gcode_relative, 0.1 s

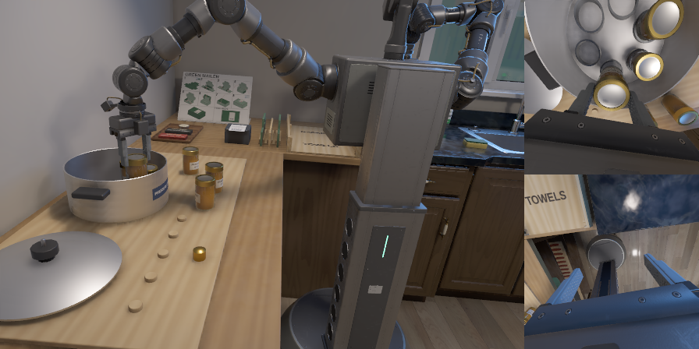R 352 -159 335, 0 0 -100, 0 -100 0, 110. L -189 757 169, 1 0 -100, 78 -63 0, 58. Base. Camera -1102 469 508, 93 -6 -37, -4 -100 7

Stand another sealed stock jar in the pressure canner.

T2 G91 G1 X0.4 Y-0.1 Z-11.6 A0.0 B0.0 C0.0 S46.1
